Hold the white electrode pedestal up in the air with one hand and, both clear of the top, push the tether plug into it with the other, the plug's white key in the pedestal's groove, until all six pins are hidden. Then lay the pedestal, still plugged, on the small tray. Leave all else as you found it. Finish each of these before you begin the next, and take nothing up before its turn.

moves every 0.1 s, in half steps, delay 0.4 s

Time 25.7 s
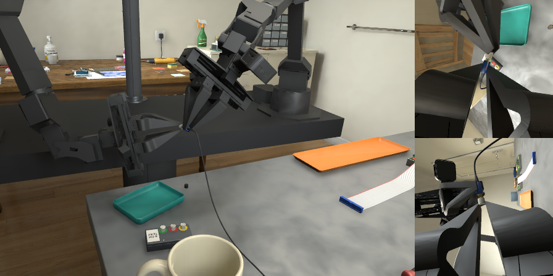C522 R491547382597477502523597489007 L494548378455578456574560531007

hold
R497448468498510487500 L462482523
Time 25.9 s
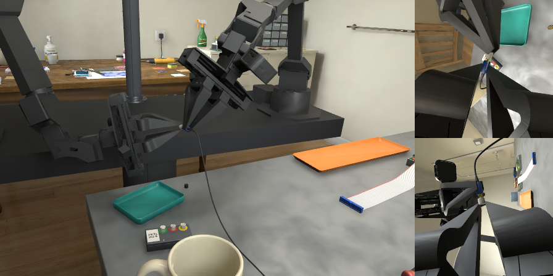C522 R491547382597477501523597489007 L494548378455578456573560532007

R498452474499508489500 L469480518499506503500
R499454476 L470478517
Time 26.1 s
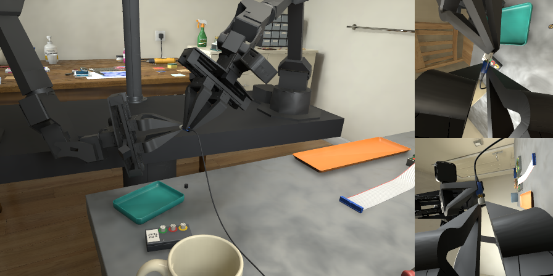C522 R492547381597477501523597489007 L494548378456578455573560532007

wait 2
R496450466498510487500 L461484524
R495444455498512487500 L452490533502508504500
R492438444499516485500 L441496543504510503500
R492432435499518485500 L432502552505514502500
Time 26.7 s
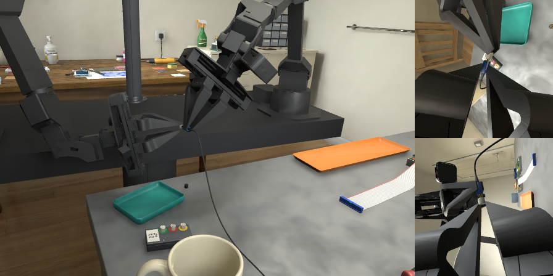C522 R492547381597477500523597489007 L494548378456578455573560532007

R491432433 L430504553
L432502552
R493436441497516486500 L439498544504512503500
R495440451498514487500 L449492537504510503500
L452490533
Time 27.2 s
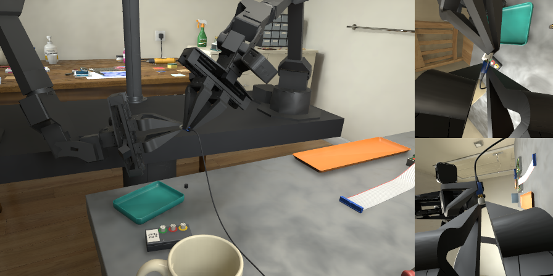C522 R492547381597477500523597489007 L494548378456578455573560533007

hold
hold
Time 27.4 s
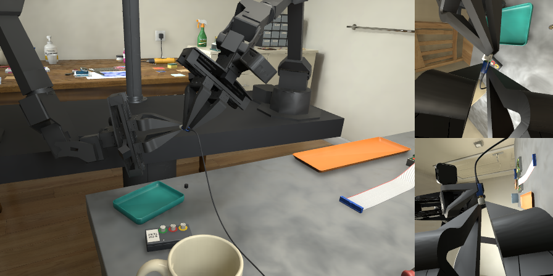C522 R492547381597477500523597490007 L494548378456578455573560533007

R495440453
R495442455 L454488530502508504500
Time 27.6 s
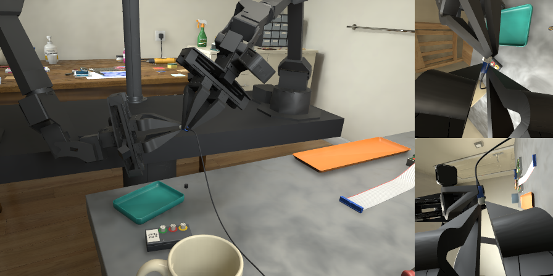C522 R492547381597477500523597490007 L494548378456578455573560532007

R498448465498510487500 L464484522499506503500
R500456478497506490500 L476476514499504503500
R502466495499502494500 L492468502495502503500
R504474507497498495500 L506458490492500502500
R504474512 L509456487490498503500
hold
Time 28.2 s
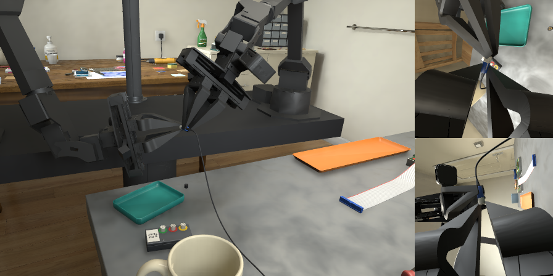C522 R492547381597477500523597490007 L494548378456578456573559533007

R503472505 L504458491493500504500
R503470501497500495500 L500462496
L498462496
R502468499
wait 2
R502468499497500495517
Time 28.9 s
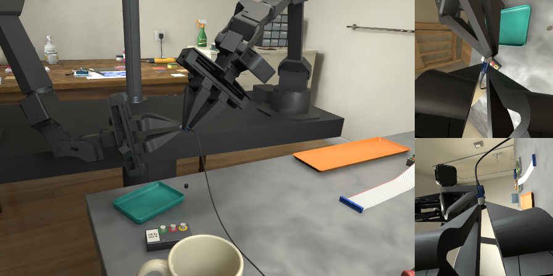C522 R492547381597477499523597490007 L494548378457578456574559533007

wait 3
R487464502498500492500 L495474494496498500500
R462458508497500490500 L488494490500494496500
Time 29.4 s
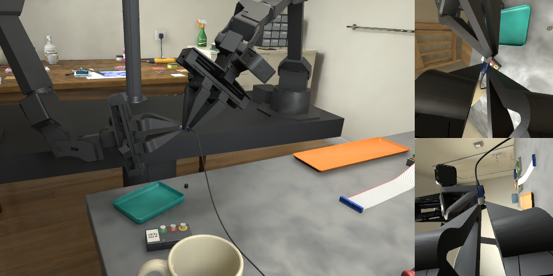C522 R492547381597477499523597490019 L494548378457579456574559533007

R432456516496500488500 L478516487504490491500
R407452524 L465538488509486487500
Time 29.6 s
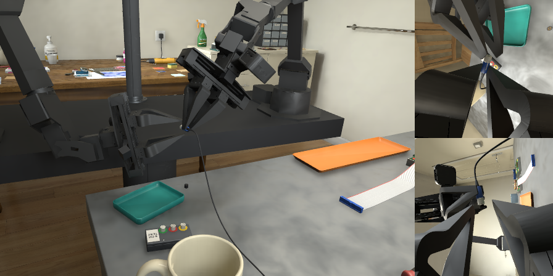C522 R492547381597477499522597490024 L494548378457579456574559533007

R388452531 L457550490510486484500
R377454535 L452554493510486484500
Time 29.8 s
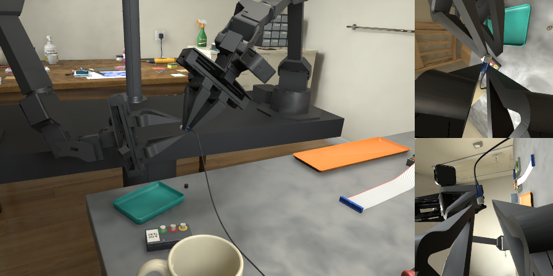C522 R491548381598478499522597490024 L494548378457579455574559533007

R371456538 L451556496508486485500
R373458537 L455556496506488486500
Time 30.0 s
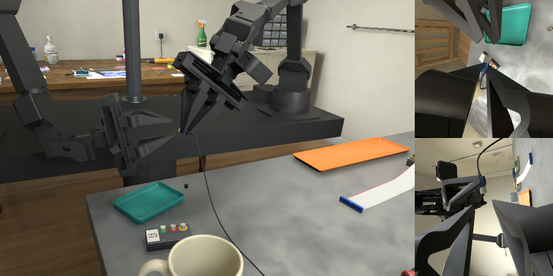C522 R486548383597477499522597490024 L493551377461581456574556537007

R379460536 L462550496505490488500
R388460536 L470544497503492492500
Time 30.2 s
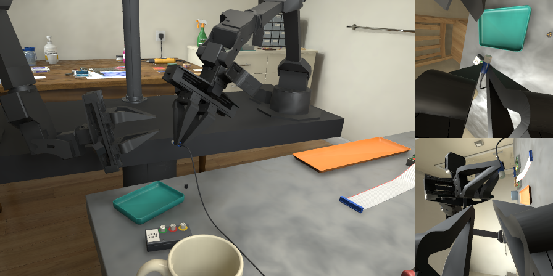C522 R478547385597477500523597490024 L490556377467584458575551543007

R398460533 L478538496500494496500
R411460529 L481530494
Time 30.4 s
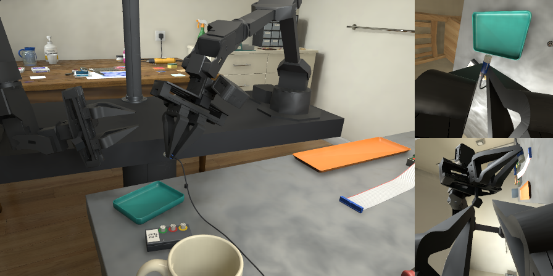C522 R468546388597476500523597490024 L487562377473587460575546548007

R424462522 L486526494497498499500
R437466518 L488520495
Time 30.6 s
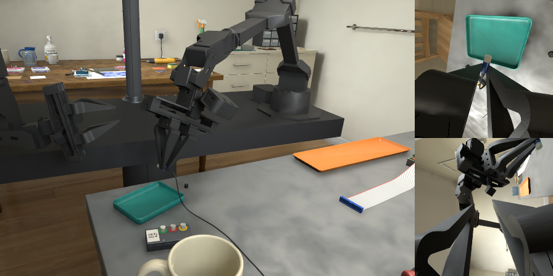C522 R459545391597476500524597490024 L484568377477589461575542551007

R453470513 L491512496496498502500
hold
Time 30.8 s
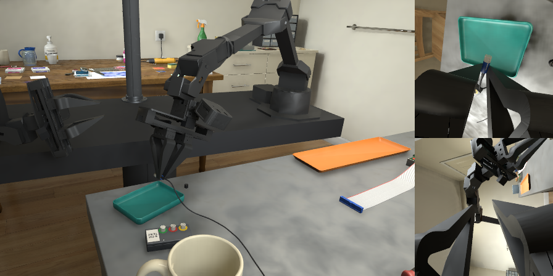C522 R451544393597476500524597490024 L483572377480590462575539553007

hold
hold
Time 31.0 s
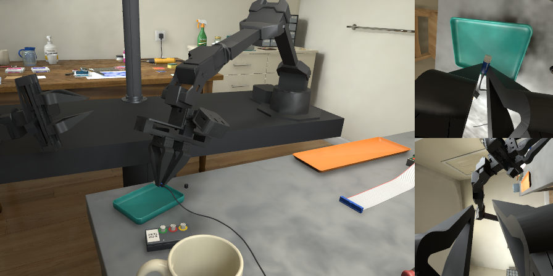C522 R446543395597476500524596490024 L483576378481591463575538554007

hold
L491494496
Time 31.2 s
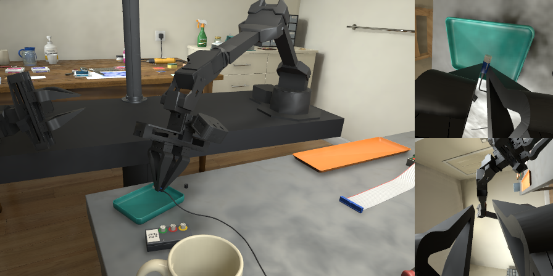C522 R442542396597475500525596490024 L482578377481591462575539554007

L487500496496500502500
L484504495
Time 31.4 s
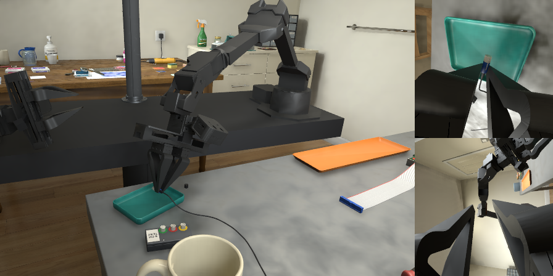C522 R442542396597475499525596490024 L482578377481591462575539554007

L483500493
L484494490493500504500
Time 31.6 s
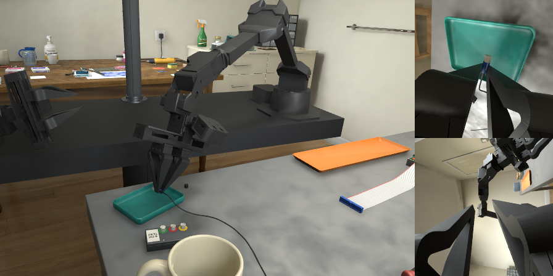C522 R441542396597475499525596490024 L482578377481591462575539554007

L487490491
L491488491495500503500
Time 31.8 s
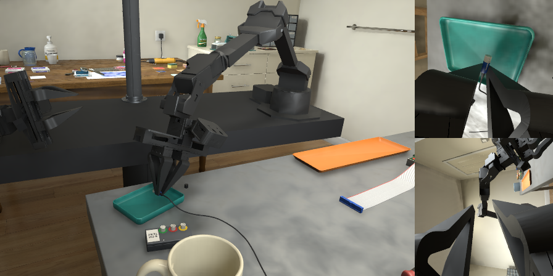C522 R441542396597475499525596490024 L482581378481591463575538555007

L495490494
hold
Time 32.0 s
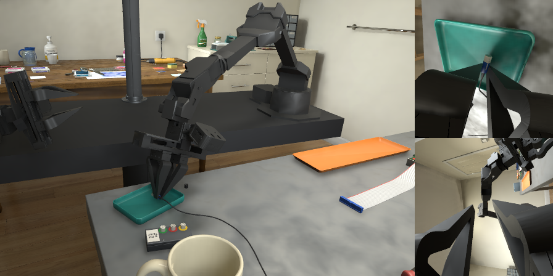C522 R441542396597475499525596490024 L482582378482591463575538555007

hold
L494472492496500502510
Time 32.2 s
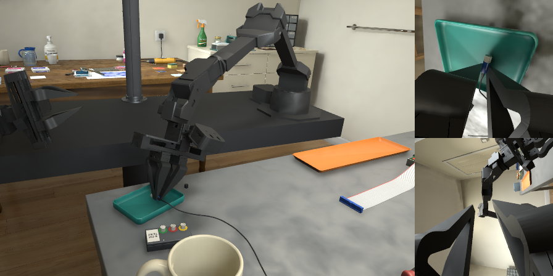C522 R441542396597475499525596490024 L481582377481590462574538555006

L492456488495500503500
L493454490
L493452490
L495434494493500504500
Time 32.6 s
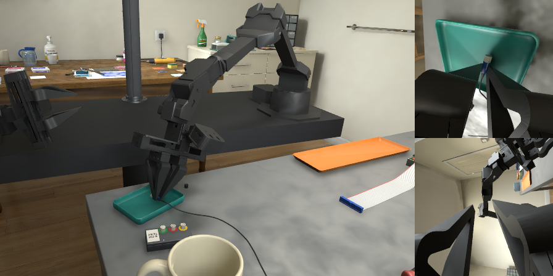C522 R441542396597475499525596490024 L481582377481590462574539555006

L497408499491500504500
L499380503
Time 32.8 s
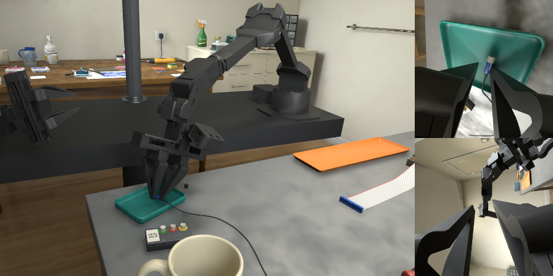C522 R441542396597475499525596490024 L481582377481590462574538555016

L499352507
L498342510
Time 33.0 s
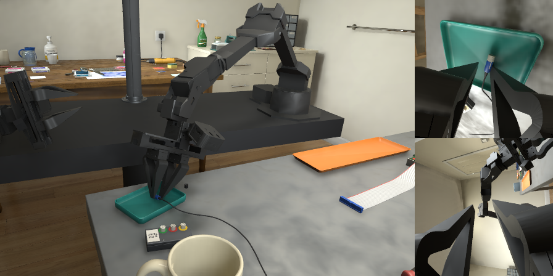C522 R441542396597475499525596490024 L481581377482591462575538555016

L499348512490502507500
L501356511490502507500
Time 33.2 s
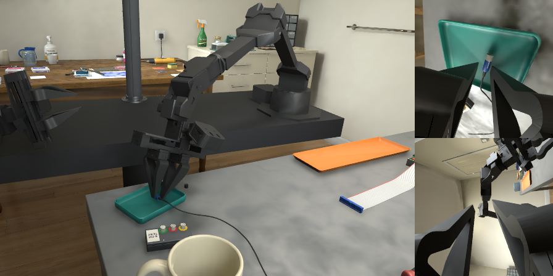C522 R441542396597475499525596490024 L482581378483591463575537555016

L501364511
L501378511490500507500
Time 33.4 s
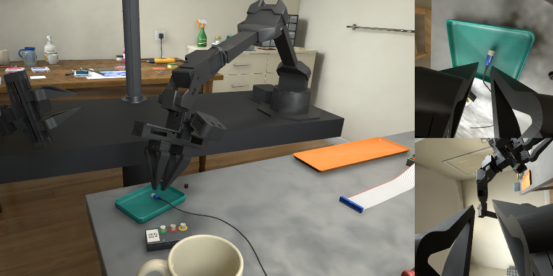C522 R441542396597475499525596490024 L483576378483591462575537555016

L498390510
hold
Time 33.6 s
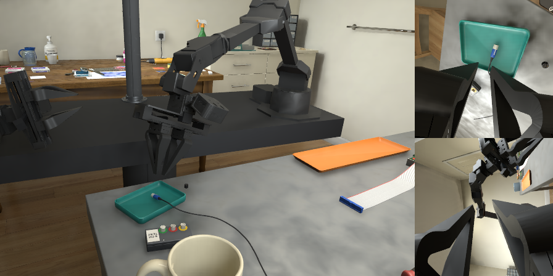C522 R441542396597475499525596490024 L483568379483591462575537555016

L496422504
hold
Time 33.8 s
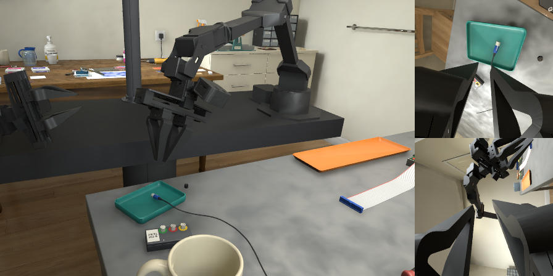C522 R441542396597475499525596490024 L483562380482591462575538555016

hold
hold
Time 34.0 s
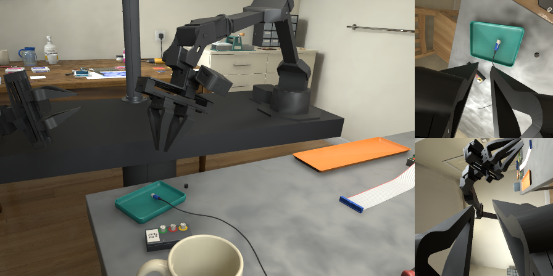C522 R441542396597475499525596490024 L484558381482591461574538555016

hold
hold
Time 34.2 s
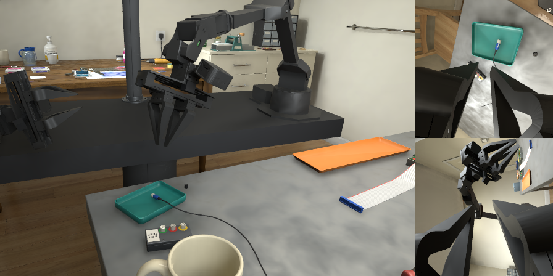C522 R441542396597475499525596490024 L484556382482591461574538555016

hold
hold
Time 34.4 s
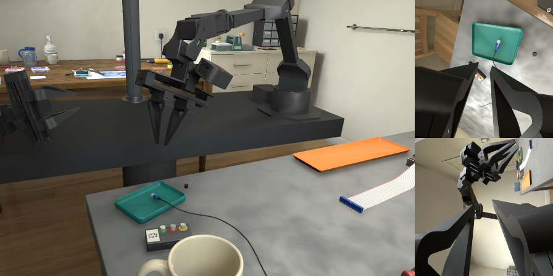C522 R441542396597475499525596490024 L484556382482591462574538555016

hold
hold
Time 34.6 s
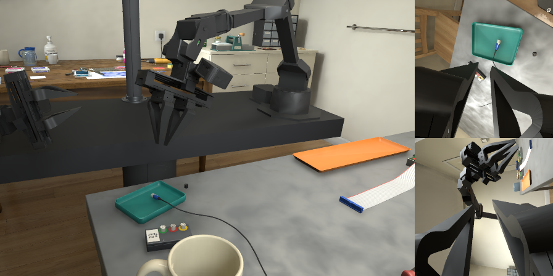C522 R441542396597475499525596490024 L484556382482591462574538555016

hold
hold
